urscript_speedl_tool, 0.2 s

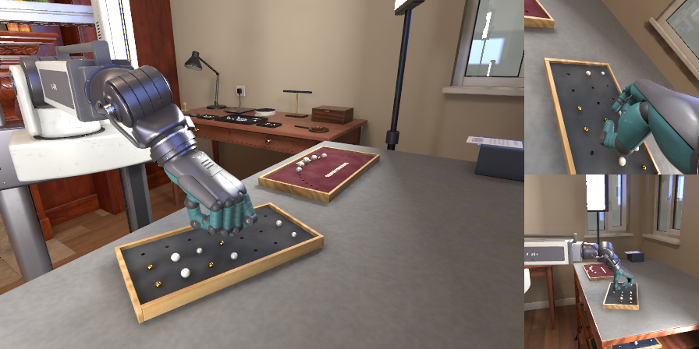R -67 251 419, -5 100 2, 94 5 -33, 6, tips 18 30 104, 18 65 105, 7 36 86, -8 31 78, -18 32 70. Camera 282, -1 34 94, 100 2 0

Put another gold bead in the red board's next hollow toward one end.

speedl(in_tool([0.001, 0.006, 0.055, 0.00, 0.00, 0.00]), a=5)
rq_move(255)
set_thumb([0.000, 0.025, 0.000])
set_index([0.005, -0.025, -0.005])
set_middle([0.000, 0.000, 0.000])
set_ring([0.000, 0.000, 0.000])
set_little([0.000, 0.000, 0.000])
